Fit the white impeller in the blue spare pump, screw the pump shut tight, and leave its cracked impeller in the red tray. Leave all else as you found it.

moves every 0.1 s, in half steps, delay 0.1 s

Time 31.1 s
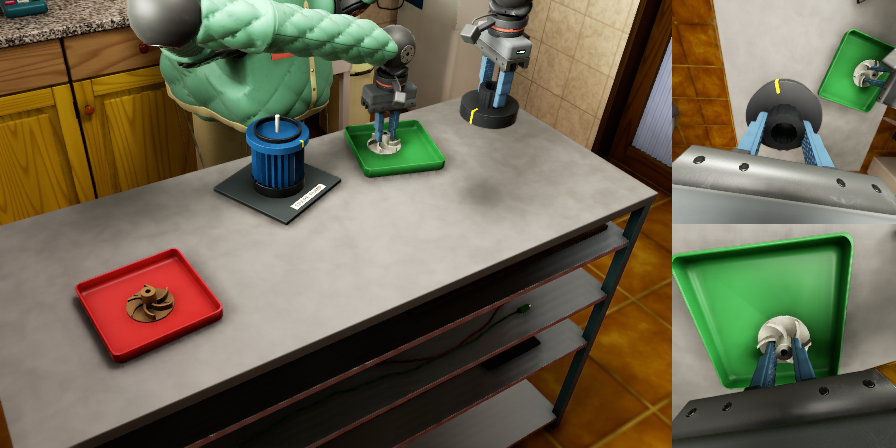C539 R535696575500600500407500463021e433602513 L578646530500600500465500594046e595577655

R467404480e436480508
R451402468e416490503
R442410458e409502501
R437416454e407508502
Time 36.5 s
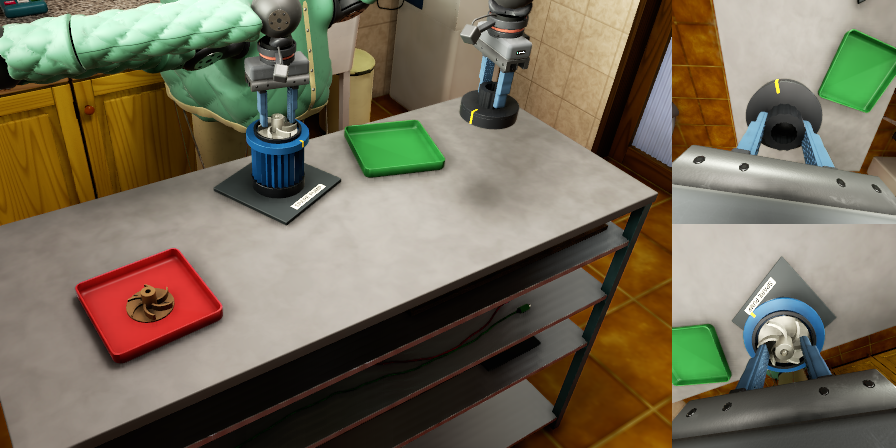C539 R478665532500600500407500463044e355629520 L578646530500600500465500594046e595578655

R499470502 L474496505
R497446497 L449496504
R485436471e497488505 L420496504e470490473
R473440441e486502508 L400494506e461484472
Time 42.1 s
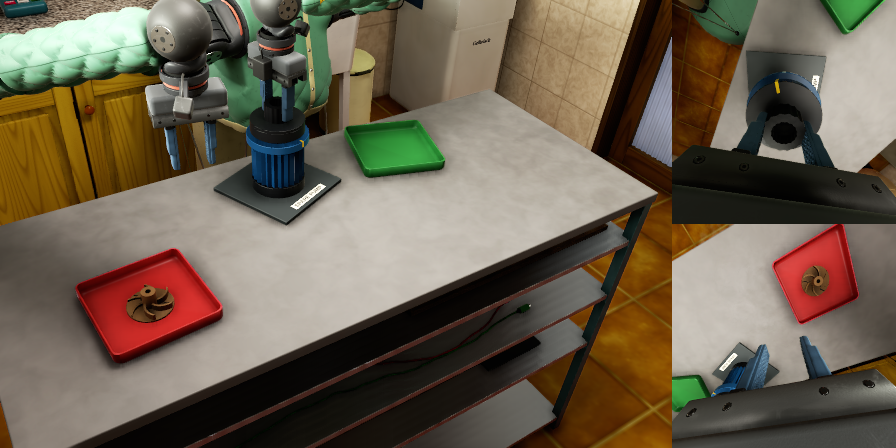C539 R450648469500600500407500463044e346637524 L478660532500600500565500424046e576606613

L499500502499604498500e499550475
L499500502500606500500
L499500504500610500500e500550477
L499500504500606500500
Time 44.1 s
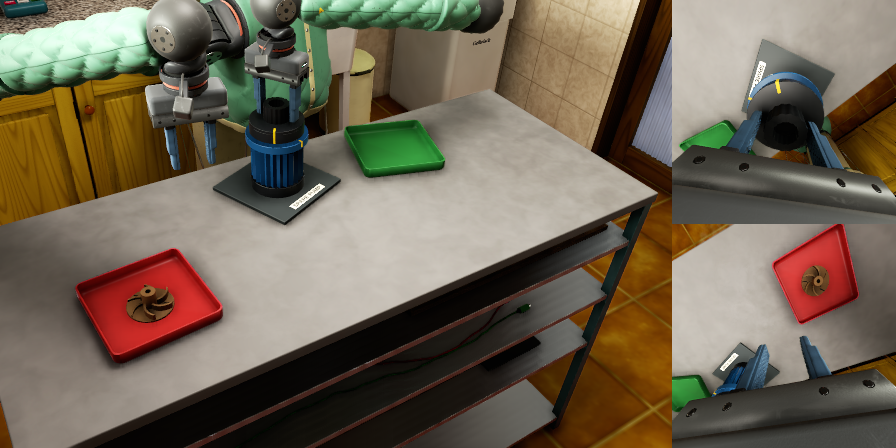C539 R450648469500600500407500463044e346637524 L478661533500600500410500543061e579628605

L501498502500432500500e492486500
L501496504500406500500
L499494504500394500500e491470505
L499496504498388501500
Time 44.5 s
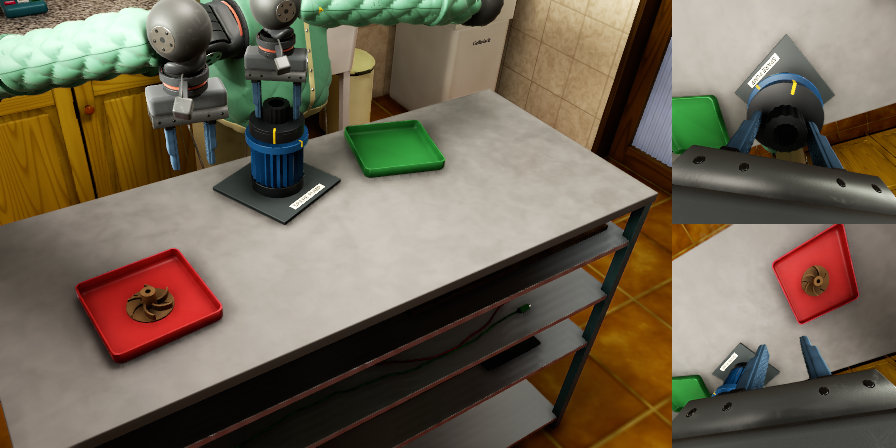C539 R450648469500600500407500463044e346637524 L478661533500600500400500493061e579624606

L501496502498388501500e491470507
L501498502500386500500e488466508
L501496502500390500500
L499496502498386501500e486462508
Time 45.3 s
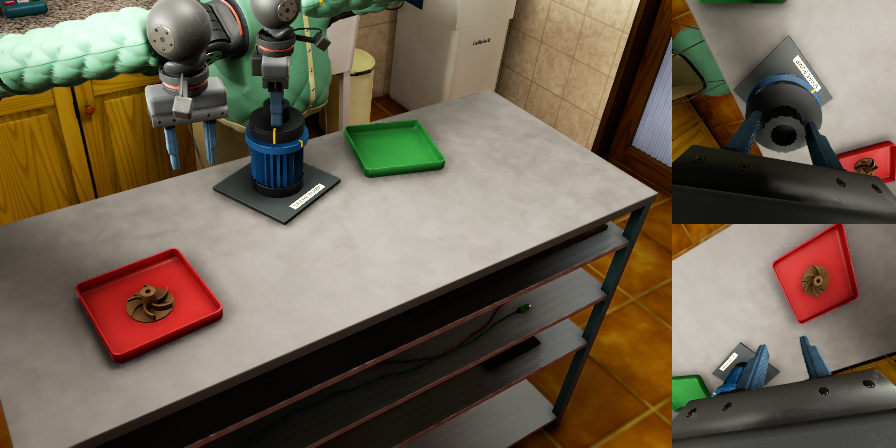C539 R450648469500600500407500463044e346637524 L478661533500600500513500401061e576606613

L501496502498388501500e474454512
L499496502498388501500
L499496504500388500500e468454511
L501498504500386500500e462452513
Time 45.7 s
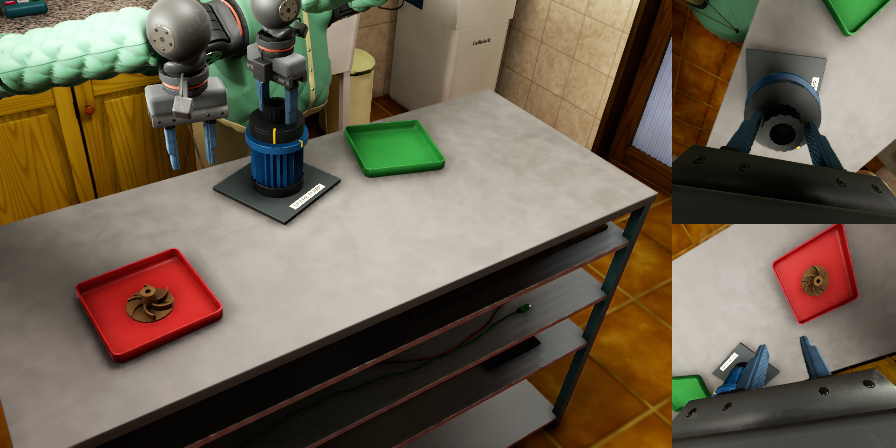C539 R450648469500600500407500463044e346637524 L478661533500600500581500442061e572595617

L501496502498388501500e461452515
L501496502498388501500e458452514
L501496504500390500500e454454513
L501494504500386500500e448452515
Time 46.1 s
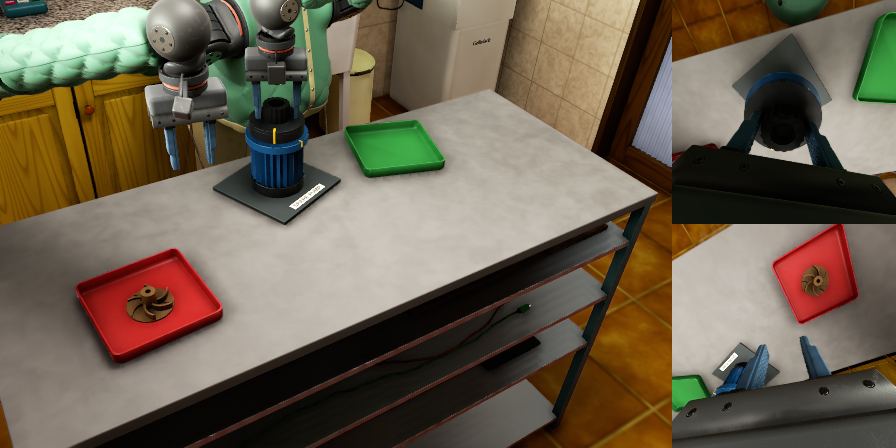C539 R450648469500600500407500463044e346637524 L478661532500600500598500519061e565583622

L499496502498388501500e444454516
L499496502498386501500e438454516
L499498504498386501500e434454515
L501496504500388500500e431458513
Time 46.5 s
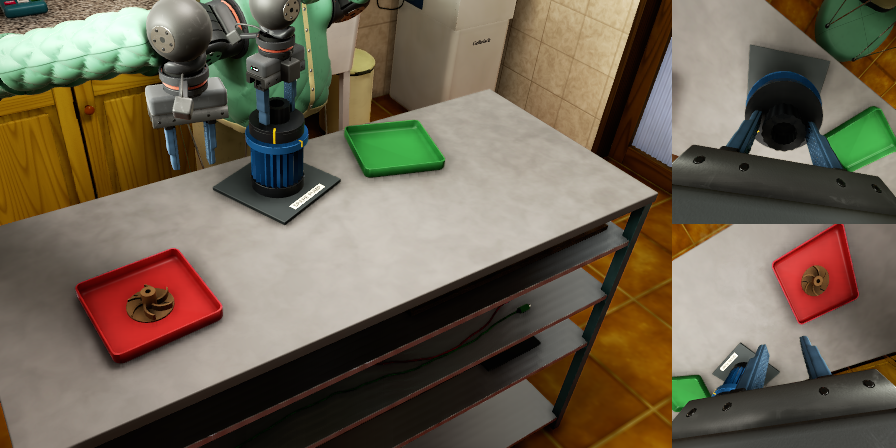C539 R450648469500600500407500463044e346637523 L478661533500600500553500585061e554570628

L501496504500392500500
L501496502498406501500e468494497
L501496502498426501500e507520481
L502498501500450500500
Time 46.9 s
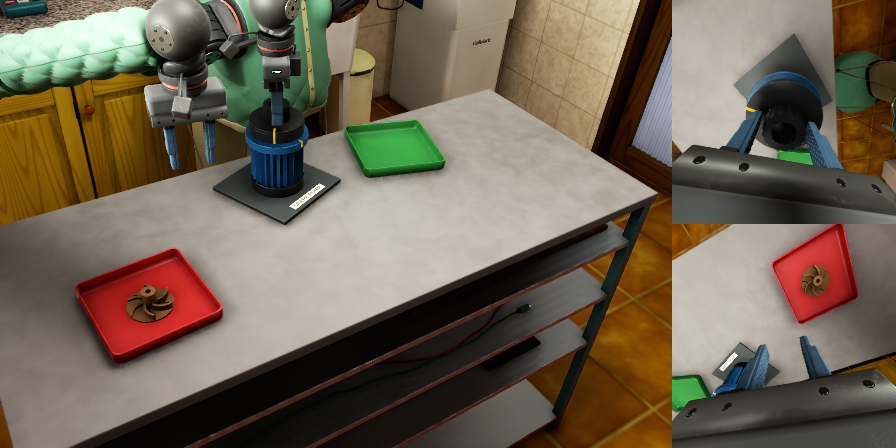C539 R449648469500600500407500463044e346637523 L478661533500600500483500598061e543562633

L502498501500474500500
L497496505498488501500
hold
L501496504500500500500
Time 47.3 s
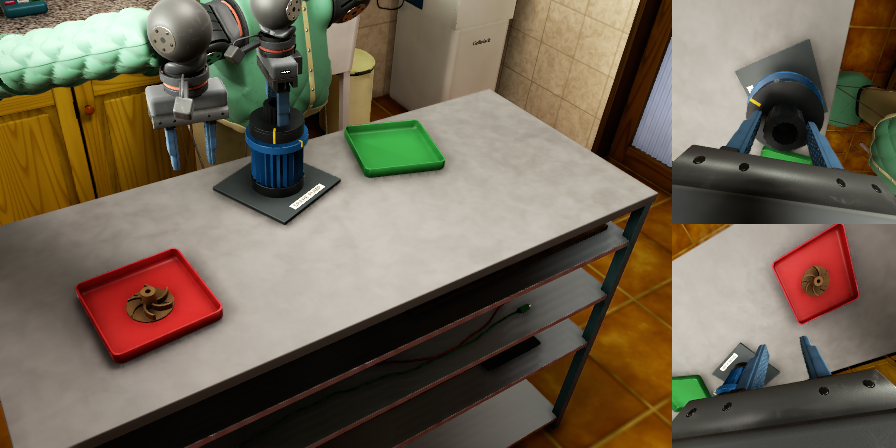C539 R450648469500600500407500463044e346637523 L478661533500600500465500594061e544562633

L502498501500502500475
hold
L501498504500500500500
L501496502
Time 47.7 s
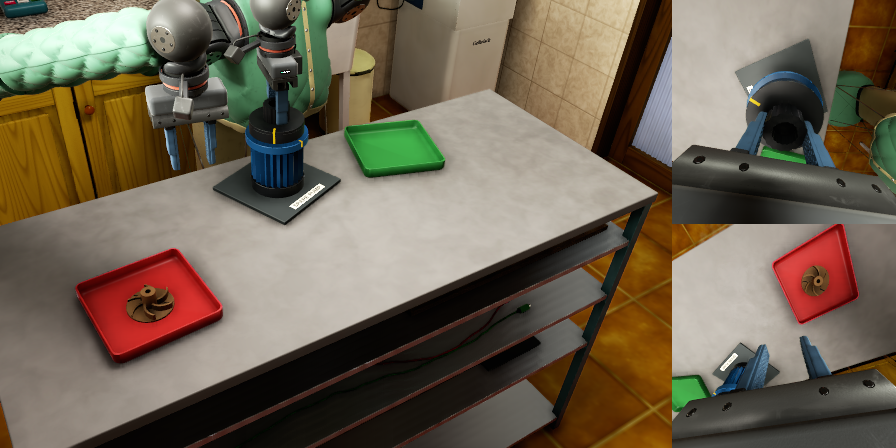C539 R450648469500600500407500463044e346637523 L478661533500600500465500594046e544562633

hold
hold
L501496502500528500500
L500496500500560500500
L500496500500586500500e551556459
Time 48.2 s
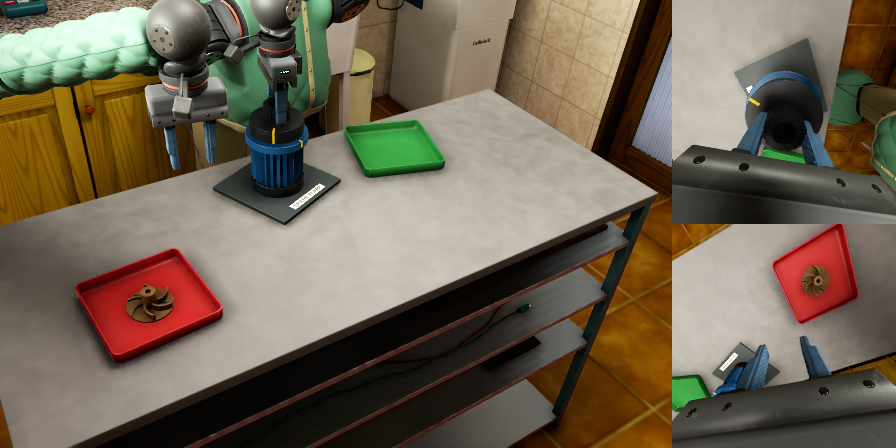C539 R450648469500600500407500463044e346637523 L478661533500600500472500596046e546564632

L500496500500602500500
L500496500500608500500e552566456
L500496500500608500500
L498496501500610500500e540570457
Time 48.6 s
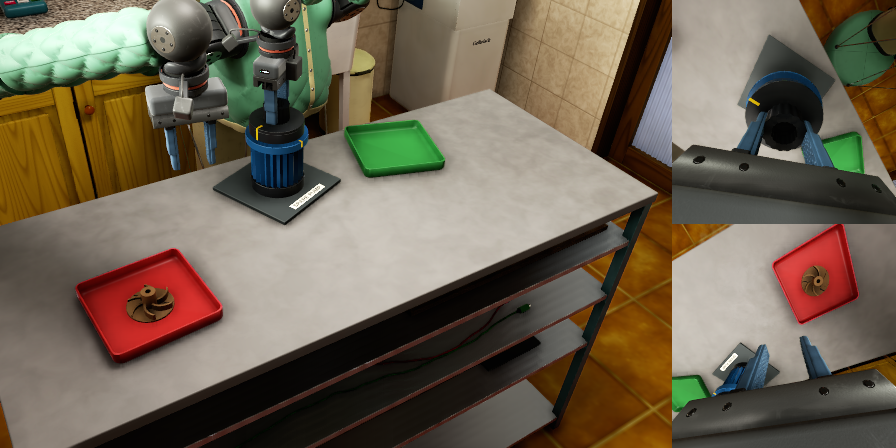C539 R450648469500600500407500463044e346637523 L478661532500600500539500592046e558574627

L498496501500610500500
L498496501500612500500e530570458
L498496501500612500500
L498496501499610498500e521566463
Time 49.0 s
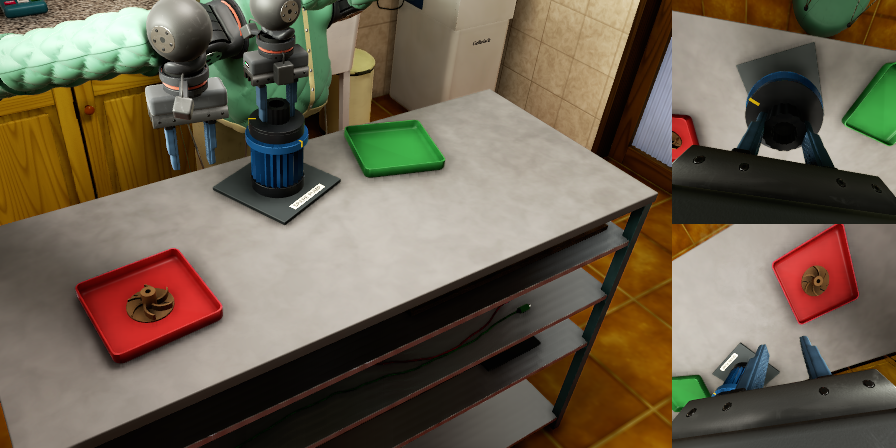C539 R450648469500600500407500463044e346637523 L478661532500600500593500536046e567586621

L498496501499610498500
L497496503499610498500e513562465
L497496503499610498500e510558468
L497496503499612498500e508558469
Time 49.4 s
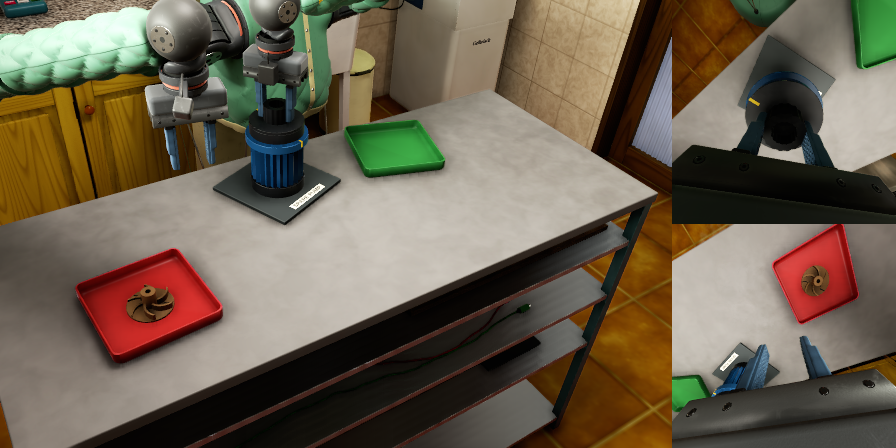C539 R450648469500600500407500463044e346637524 L478662532500600500592500460046e573598615

L497496503499610498500e506558469
L499496502499610498500e504556472
L499496502499612498500e503554474
L499496504499612498500
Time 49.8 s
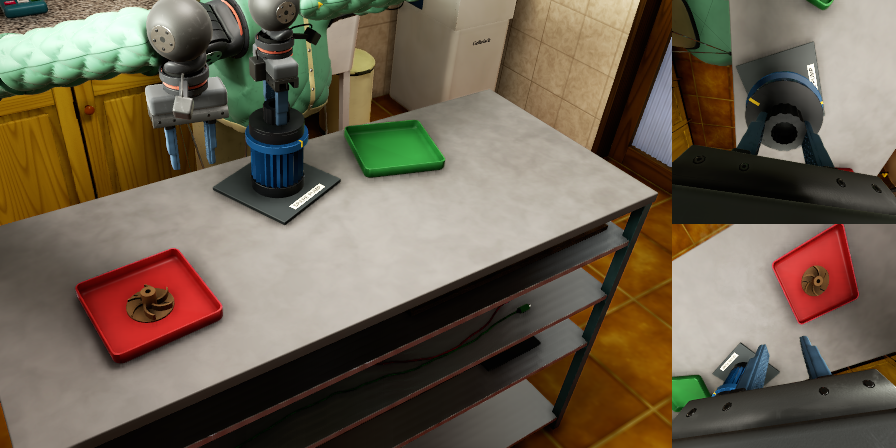C539 R450648469500600500407500463044e346637524 L477662532500600500535500406046e577609611

L499496504499612498500e500550477
L499496504499608498500
L499496504499608498500e496544480
L499496504499610498500
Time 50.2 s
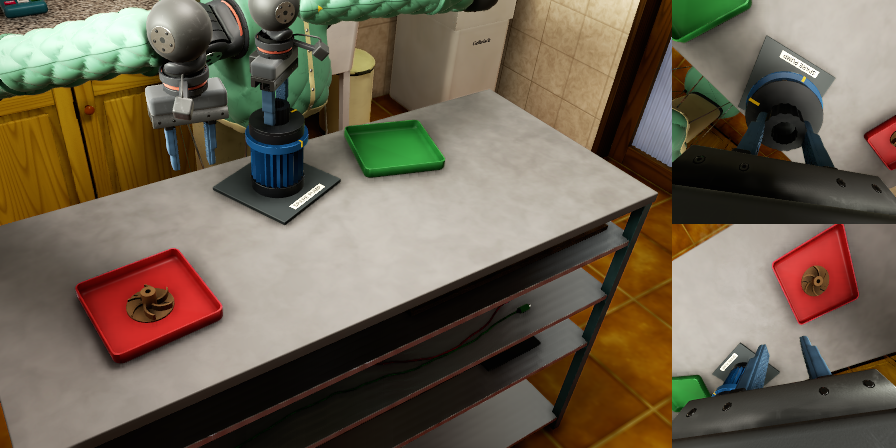C539 R450648469500600500407500463044e346637524 L477662533500600500457500410046e578619608

L499496504500608500500e497542482
L501496504500598500500
L501496504500584500500
L501496504498558501500
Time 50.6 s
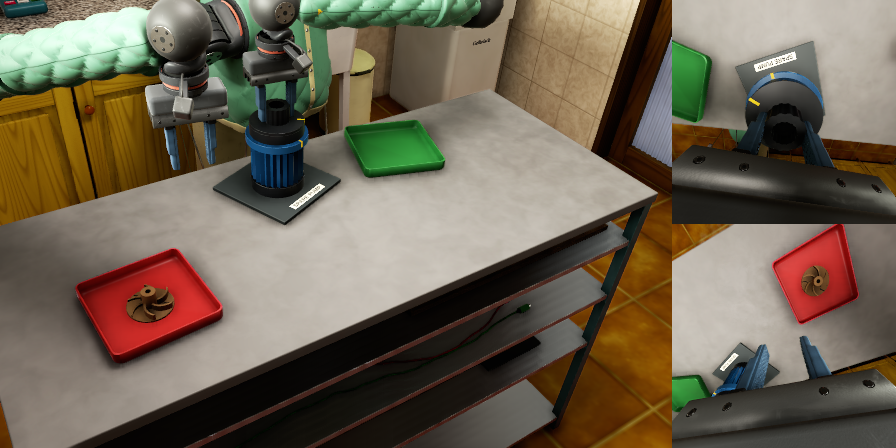C539 R450648469500600500407500463044e346637524 L478662533500600500407500464046e579626605

L499496502498538501500e493514491
L499496502500520500500
hold
hold
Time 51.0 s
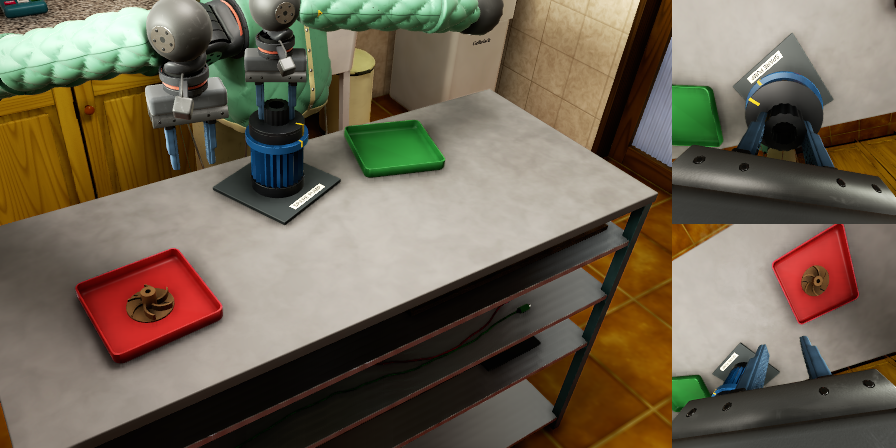C539 R450648469500600500407500463044e346637524 L478662533500600500400500493046e579629605

hold
hold
L499496504498508501500
L499496504498514501500
L499496504500512500500
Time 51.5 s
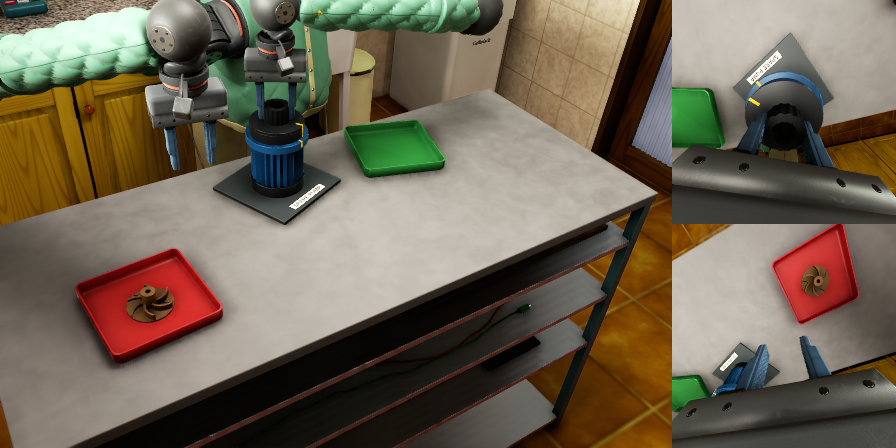C539 R450648469500600500407500463044e346637524 L478662533500600500400500497046e579629605

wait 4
L499496504498508501523
hold
hold
hold
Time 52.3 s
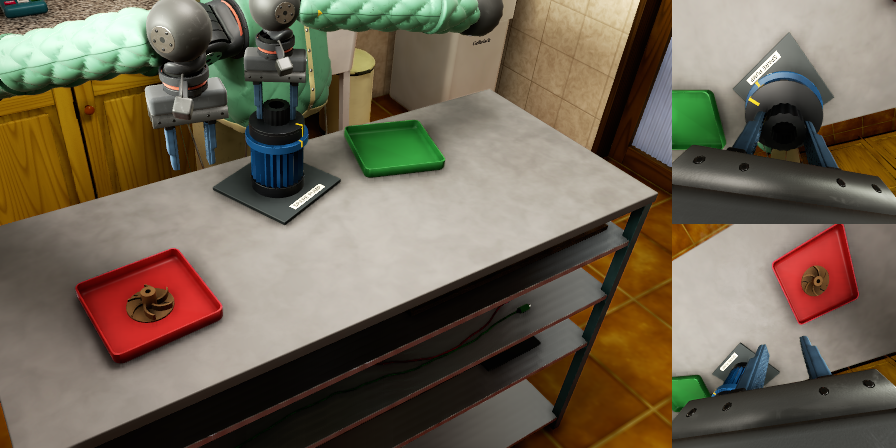C539 R450648469500600500407500463044e346637524 L478662533500600500400500498063e579629605

L501482502e490478501
L501458502e486446510
L501434502e480438510
L499422504e478454504
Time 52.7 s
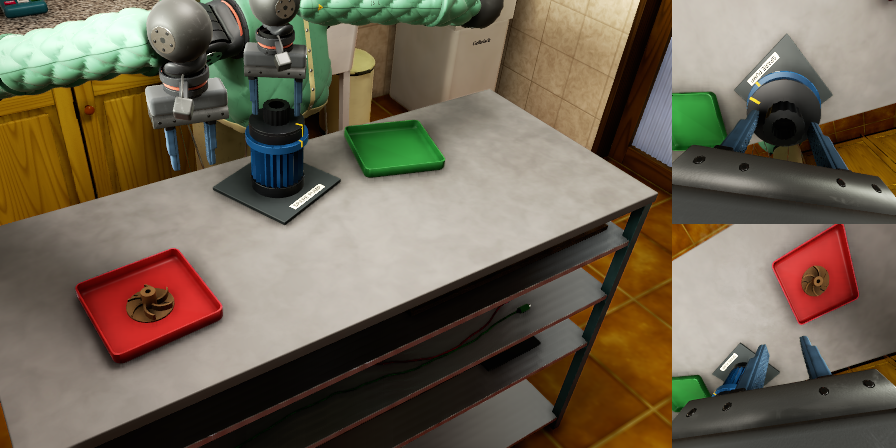C539 R450648469500600500407500463044e346637524 L478658533500600500400500501069e579623606

L501426504
L501446502
L501470502
L501486504
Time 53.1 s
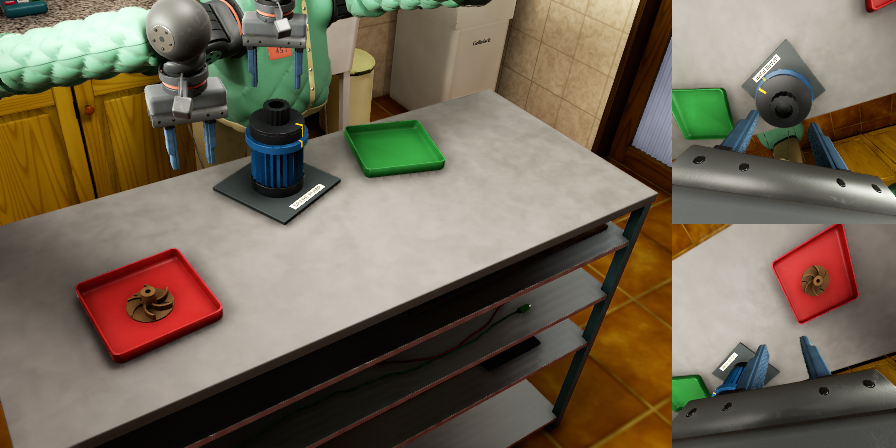C539 R450648469500600500407500463044e346637524 L478645533500600499400500501069e576615608

hold
L499496504
hold
hold
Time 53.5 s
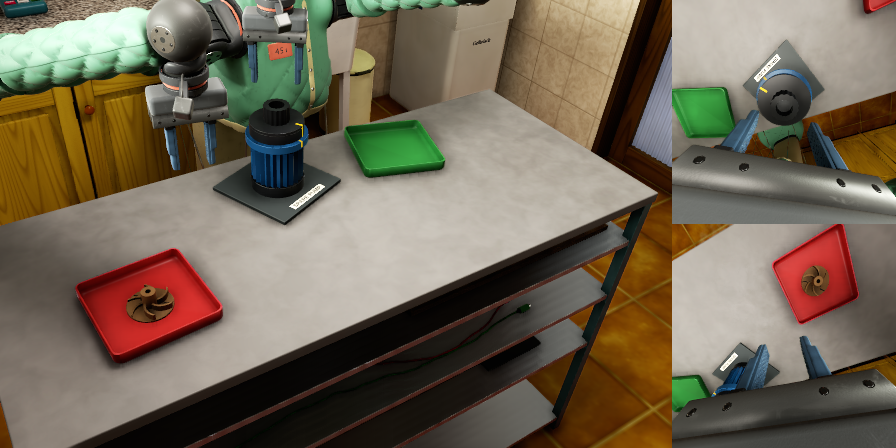C539 R450648469500600500407500463044e346637524 L478643533500600500400500501069e576614608

hold
hold
hold
hold
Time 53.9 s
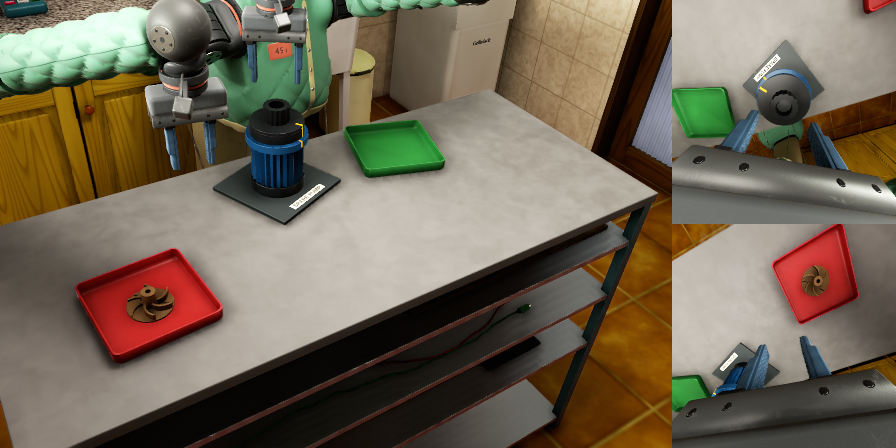C539 R450648469500600500407500463044e346637524 L478643533500600500400500501069e576614608

hold
hold
hold
hold
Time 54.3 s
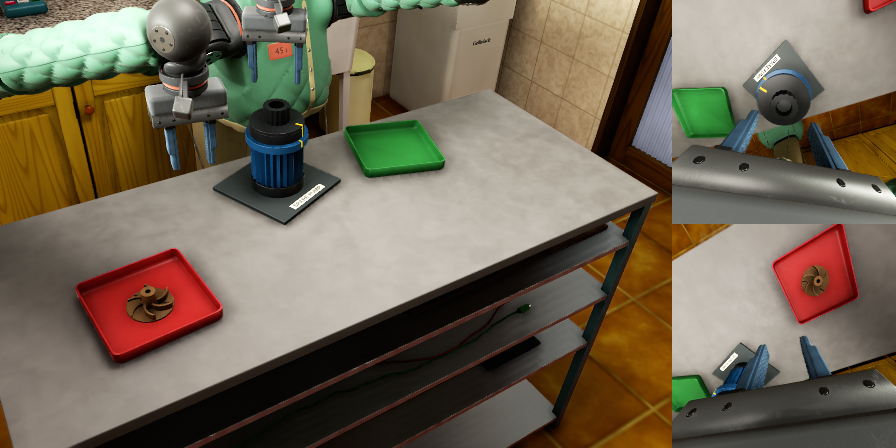C539 R450648469500600500407500463044e346637524 L478643533500600500400500501069e576614608

done
